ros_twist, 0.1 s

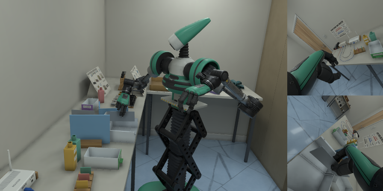R 377 -152 151, 21 -16 -96, 57 82 -1, 1, tips 15 37 124, 24 54 126, 7 53 126, -10 42 60, -21 40 54. L 379 428 373, 34 -2 -94, -94 9 -34, 26, tips 15 -26 125, 23 -67 125, 7 -67 125, -10 -41 66, -22 -39 59. Base. Camera 1077 1111 719, -54 -79 -29, -83 56 4

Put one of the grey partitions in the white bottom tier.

right_twist: {linear: {x: -0.013, y: 0.012, z: -0.014}, angular: {x: 0.00, y: 0.00, z: 0.00}}
right_gripper: {position: 0.001}
right_thumb: {thumb_x: 0.000, thumb_y: 0.000, thumb_z: 0.000}
right_index: {index_x: 0.000, index_y: 0.000, index_z: 0.000}
right_middle: {middle_x: 0.000, middle_y: 0.000, middle_z: 0.000}
right_ring: {ring_x: 0.000, ring_y: 0.000, ring_z: 0.000}
right_little: {little_x: 0.000, little_y: 0.000, little_z: 0.000}
left_twist: {linear: {x: 0.000, y: 0.000, z: 0.000}, angular: {x: 0.00, y: 0.00, z: 0.00}}
left_gripper: {position: 0.026}
left_thumb: {thumb_x: 0.000, thumb_y: 0.000, thumb_z: 0.000}
left_index: {index_x: 0.000, index_y: 0.000, index_z: 0.000}
left_middle: {middle_x: 0.000, middle_y: 0.000, middle_z: 0.000}
left_ring: {ring_x: 0.000, ring_y: 0.000, ring_z: 0.000}
left_little: {little_x: 0.000, little_y: 0.000, little_z: 0.000}
cmd_vel: {linear: {x: 0.000, y: 0.000}, angular: {z: 0.00}}
